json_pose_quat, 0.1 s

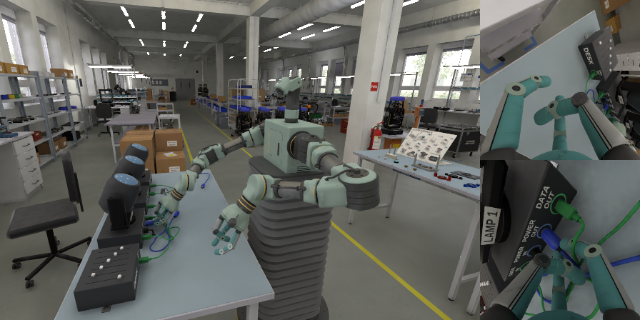R 672 -39 890, 64 0 -76, -76 0 -64, 17, tips 0 29 102, 10 2 146, -11 2 146. L 473 383 1019, 65 0 -76, 76 0 65, 36, tips 0 -28 102, 22 -12 147, -21 -13 147. Base. Camera 588 1050 1505, -27 -92 -29, -96 28 1
{"right": {"position": [0.672, -0.039, 0.890], "rotation": [0.244, -0.663, 0.665, -0.241], "gripper": 0.017, "thumb": [0.000, 0.029, 0.102], "index": [0.010, 0.002, 0.146], "middle": [-0.011, 0.002, 0.146]}, "left": {"position": [0.473, 0.383, 1.019], "rotation": [0.243, 0.664, 0.664, 0.244], "gripper": 0.036, "thumb": [0.000, -0.028, 0.102], "index": [0.022, -0.012, 0.147], "middle": [-0.021, -0.013, 0.147]}, "base": [0.000, 0.000, 0.000]}

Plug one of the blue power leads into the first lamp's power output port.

{"right": {"position": [0.680, -0.040, 0.890], "rotation": [0.245, -0.663, 0.665, -0.244], "gripper": 0.015, "thumb": [0.000, 0.028, 0.101], "index": [-0.009, -0.004, 0.135], "middle": [0.008, -0.003, 0.136]}, "left": {"rotation": [0.242, 0.665, 0.664, 0.244], "thumb": [0.000, -0.029, 0.102], "index": [0.021, -0.013, 0.147], "middle": [-0.022, -0.013, 0.147]}}
